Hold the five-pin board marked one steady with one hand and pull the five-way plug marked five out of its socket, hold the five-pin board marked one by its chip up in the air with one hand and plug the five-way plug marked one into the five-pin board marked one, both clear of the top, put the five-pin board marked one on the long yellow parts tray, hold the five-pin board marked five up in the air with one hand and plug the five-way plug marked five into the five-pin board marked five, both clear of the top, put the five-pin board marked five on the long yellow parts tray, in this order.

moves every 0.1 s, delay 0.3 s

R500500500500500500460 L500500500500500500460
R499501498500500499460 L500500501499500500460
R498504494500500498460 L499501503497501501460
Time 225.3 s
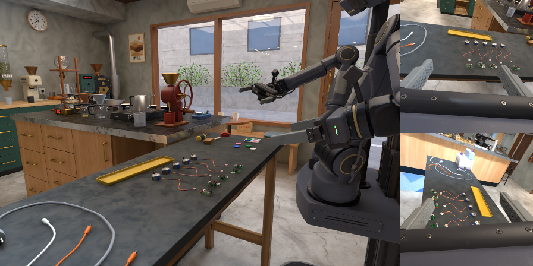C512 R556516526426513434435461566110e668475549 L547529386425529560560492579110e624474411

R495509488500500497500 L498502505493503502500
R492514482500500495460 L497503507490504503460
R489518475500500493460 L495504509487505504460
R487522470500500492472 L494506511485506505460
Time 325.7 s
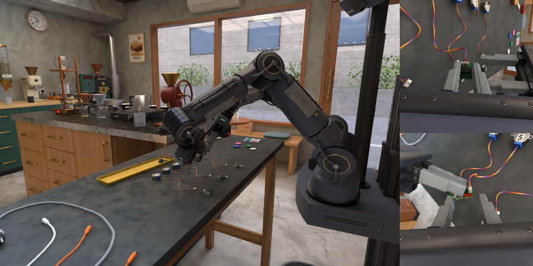C512 R504562462459572444475551582042e580514555 L499565456521563575544426551019e550493444

R501499501514474525500
R502499500516472528500
R501500500517471529500
R501500500517471528500
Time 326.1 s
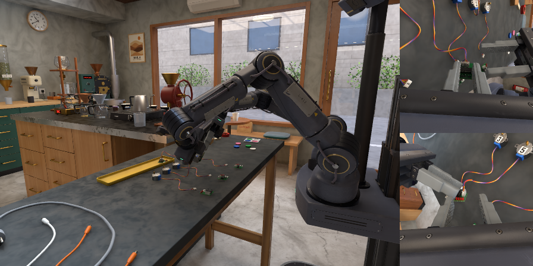C512 R502562465463566435449544574042e578523560 L499565457521563575544426551019e551492444

R502499500516471527500
R501499501516471528500
R501499501517471529500
R502499500517472528500
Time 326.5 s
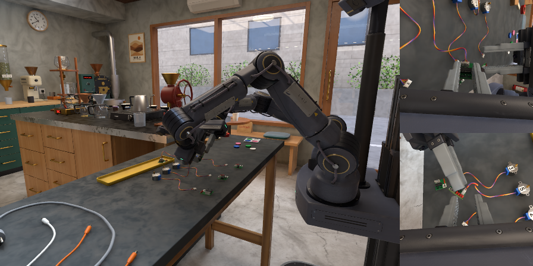C512 R502562465462567436412497548027e576528561 L499565456521563575544426551019e551492444

R501500499513477522500
R499502497
R498505495501497502500
R497507492
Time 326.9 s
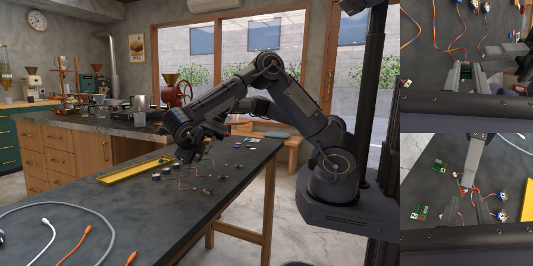C512 R502562465462566436412452503027e575532561 L499565456521563575544426551019e550492444

R496508492
R497506494
R499503497
hold
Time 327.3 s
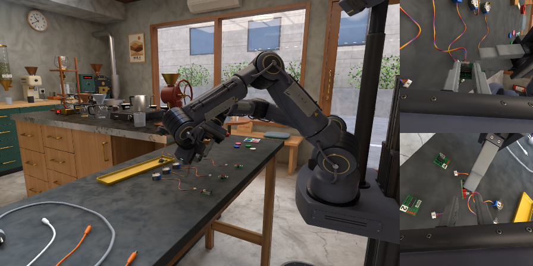C512 R500565462463566435414449496027e573535558 L499565456521563575544426551019e551492444

hold
R501499500
hold
R501500500
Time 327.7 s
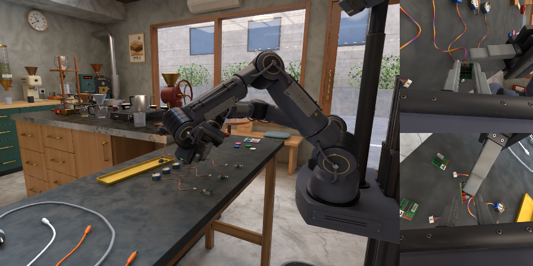C512 R499566460463566435414449497027e572535558 L499565456521563575544426551019e551492444

R501501500
R500502499
R500503499500501500500
hold
R501500500
hold
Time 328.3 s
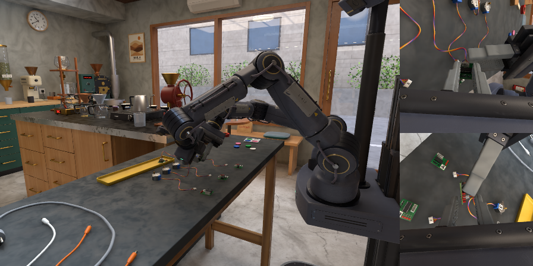C512 R499567460463566435414449497027e572536557 L499565456521563575544426551019e551492444

R501499500500500500480
hold
hold
hold
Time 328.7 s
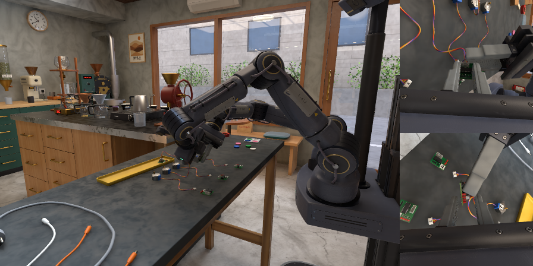C512 R499568460462566436414449497027e572536557 L499565456521563575544426551019e551492444

L502499501
hold
hold
hold
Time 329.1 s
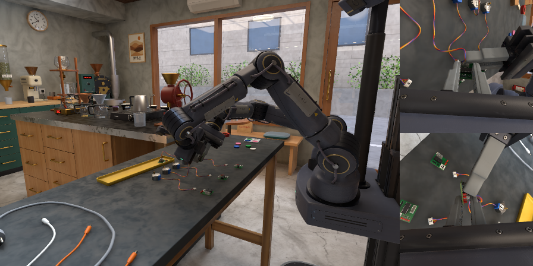C512 R499568460462567436414449497012e572536557 L499565456521563575544426551019e551492444

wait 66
R501499501500500500512
hold
hold
hold
hold
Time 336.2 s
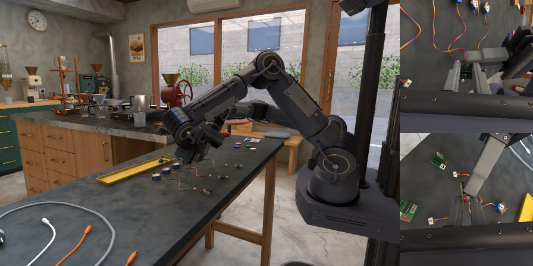C512 R499568460462567436414449497020e572536557 L499565457521563575544426551019e551492444

hold
R503497502
R504494505
R507490509
R509486513
R511481516 L500499501500500501500
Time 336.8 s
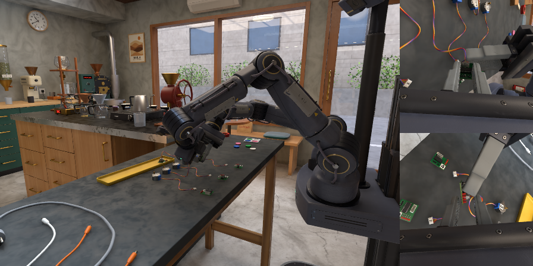C512 R499567460462567436414449497024e572535558 L499565457521563575544426551019e551492444

R512478518 L499499501501501502500e497503504
R512477518 L495499503502501505500
R510479516 L490500505502502509500
R508484510 L486500506503503513500
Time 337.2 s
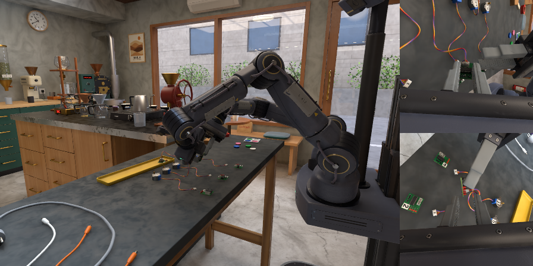C512 R503560466462567436414449497024e576531564 L499565457520563575545426550019e550493444

R505489507 L482500508504504515500
R503495503 L480500508504503516500
L480500509504503517500
L481499508503504517500
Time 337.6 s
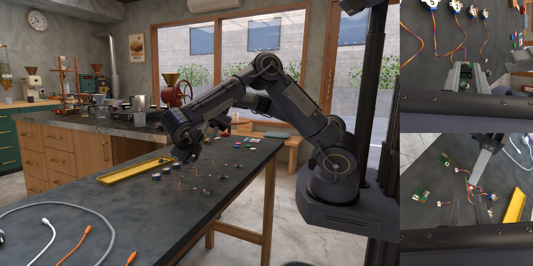C512 R506553472462567436414449497024e580528568 L494565459514562577557432545019e549494444

L481499508503504517500
L481500508502503517500
L481500509502503517500
L481500508501503517500e495506504
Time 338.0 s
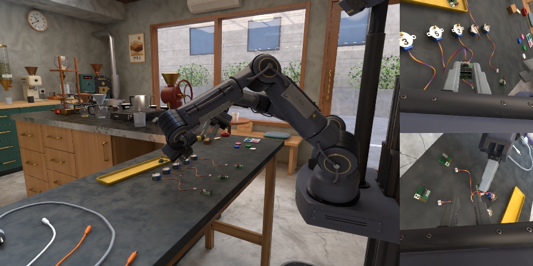C512 R507552473462567436414449497024e580528568 L484565462503561579576446538019e547495443

L480501508501503517500
L480501509501503516500
L480502509501502515500
L479505511500502514500
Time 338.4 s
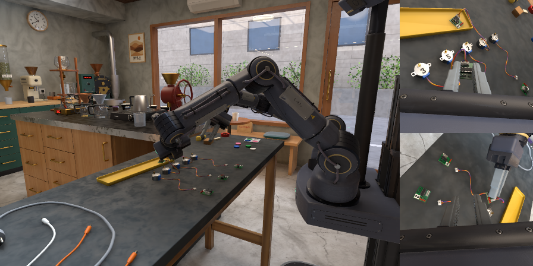C512 R507552473462567436414449497024e580528568 L476566465493559581587464533019e546496443

L479509513500502512500
L478511513500501510500
L477511513500501509500
L480510512499501507500e488519507
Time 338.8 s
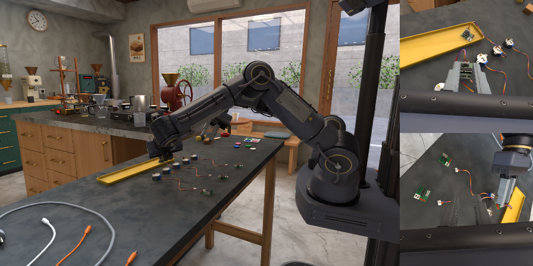C512 R507552473462567436414449497024e580528568 L466568470483555582595487528019e542501444

L482510512499500505500e489519508
L485508511
L487507509
L488505508
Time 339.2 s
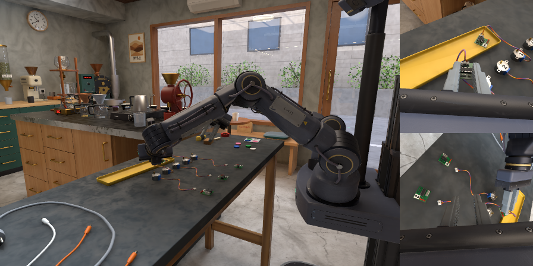C512 R506552473462567436414449497024e580528568 L456574475478554582596498527019e537509446

L489505508500500501500
L491504507
L493502505
L495501504
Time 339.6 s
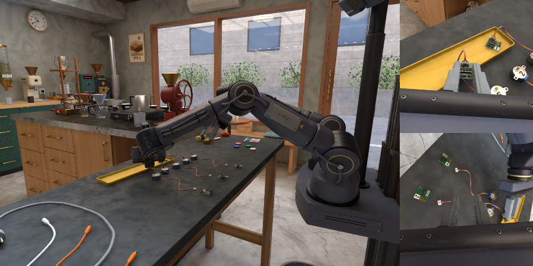C512 R506552473462567436414449497024e580528568 L449577479478553581596500527019e533516447

L495500503
L495500503
L495501503
L496500503
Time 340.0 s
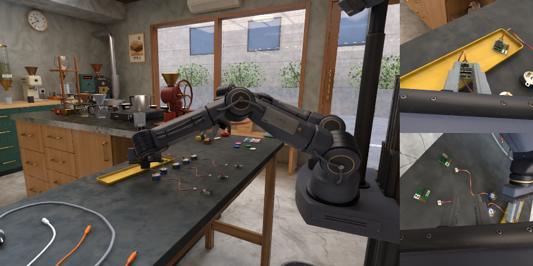C512 R506552473462567436414449497024e580528568 L446578482477553582596500527019e531519447

L496500503
L498500502
L499499501
hold
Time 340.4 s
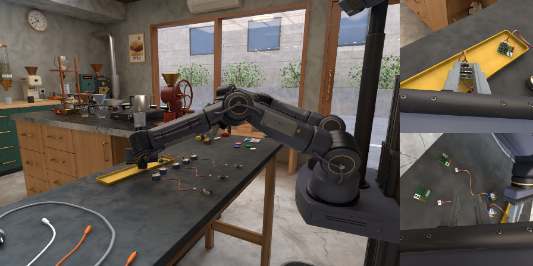C512 R506552473462567436414449497024e580528568 L443579483477553582596500527019e530523446

L501499501
hold
hold
L501500499
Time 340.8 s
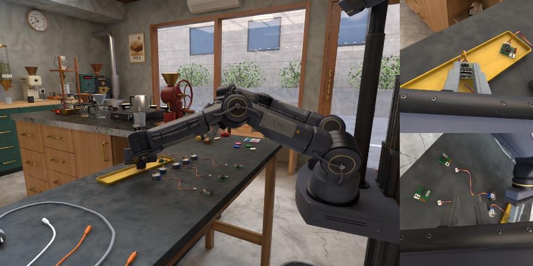C512 R506552473462567436414449497024e580528568 L442579483477553581596500527019e530523446

L501503499501500500506
L502506499
L502507499
L501505500
L501503500
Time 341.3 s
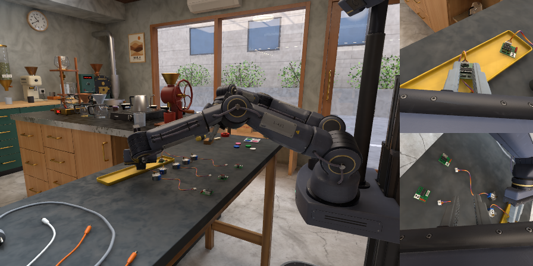C512 R506552473462567436414449497024e580528568 L442580483477553582596500527019e529524446

hold
hold
hold
hold
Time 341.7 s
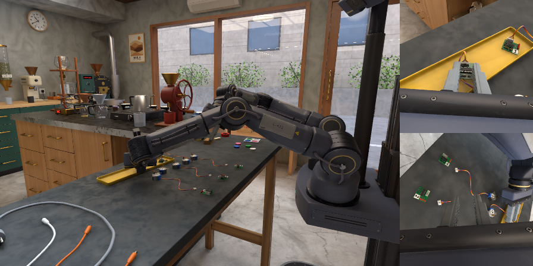C512 R506552473462567436414449497024e580528568 L442583483477552582596500527020e529525446

hold
L502500500
hold
hold
L501500500500500500510
L501500500500500500507
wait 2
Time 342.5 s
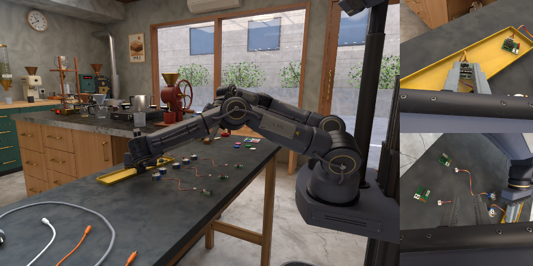C512 R507552473462567436414449497024e580528568 L442583482477552582596500527020e529525446

hold
hold
hold
hold
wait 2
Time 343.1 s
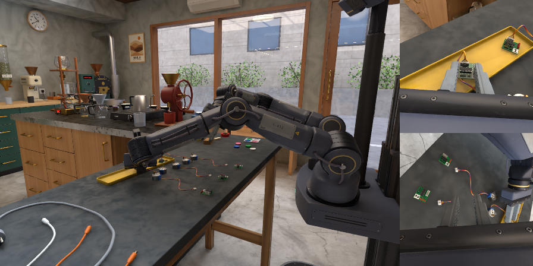C512 R506552473463567436414449497024e580528568 L442583482477552582596500527027e529525445

L502497499
L503495497
L504490493
L505485489
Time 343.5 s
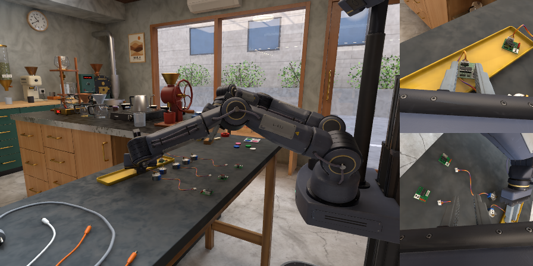C512 R506552473463567436414449497024e580528568 L442583482477552582596500527027e529525445

L505478484e504490497
L506473482
L507467481
L507464481
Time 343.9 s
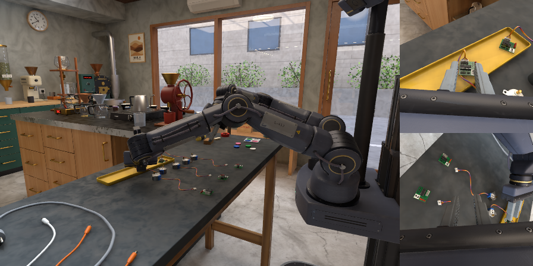C512 R506552473463567436414449497024e580528568 L444578478477552582596500527027e530521444

L506464483
L505467486
L504475491
L503485495
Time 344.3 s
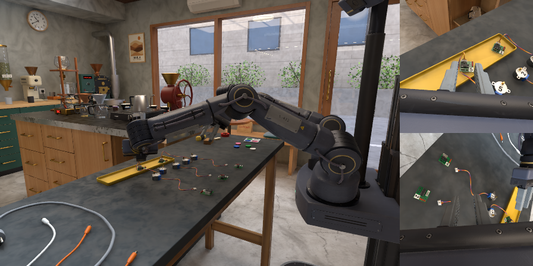C512 R507552473463567436414449497024e580528568 L446564470477552582596500527027e534513440

L502493498
hold
L502498501
hold
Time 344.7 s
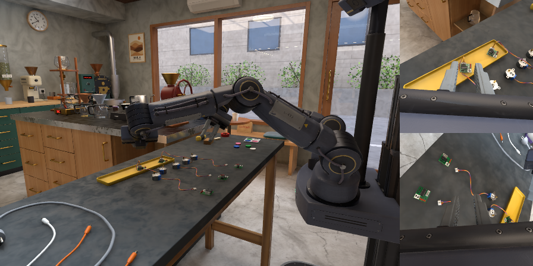C512 R506552473463567436414449497024e580528568 L447555466477553582596500527027e535510438

hold
hold
hold
L501498501
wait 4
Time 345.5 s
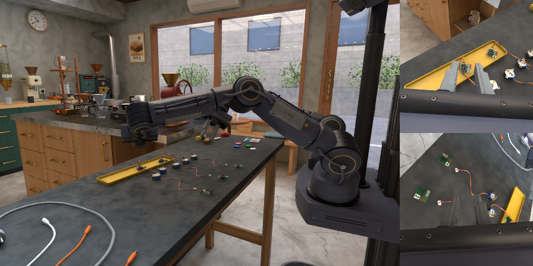C512 R506552473463567436414449497024e580528568 L447555466477552582596500527027e535510438

hold
hold
hold
hold
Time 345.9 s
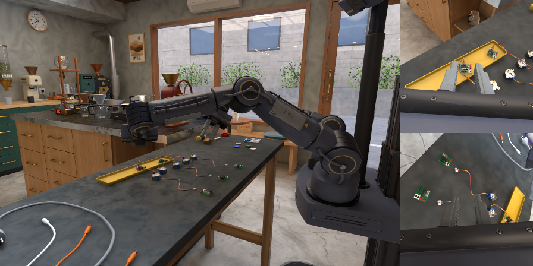C512 R506552473462567436414449497024e580528568 L447555466477552582596500527027e535510438

hold
hold
hold
hold
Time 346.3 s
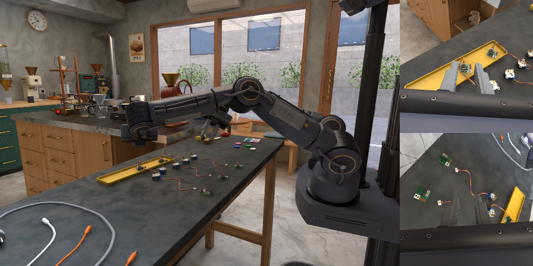C512 R506552473462567436414449497024e580528568 L447555466477552582596500527027e535510438

done
